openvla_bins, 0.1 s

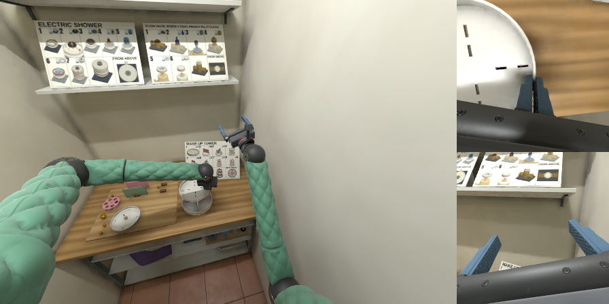R 18 -136 724, -41 -72 57, 90 -41 12, 110. L -117 224 943, 1 59 80, 100 6 -6, 4. Base. Camera 1715, 0 -81 -59

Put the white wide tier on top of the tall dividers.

128 128 128 128 128 128 255 127 128 128 128 128 128 0 128 128 128
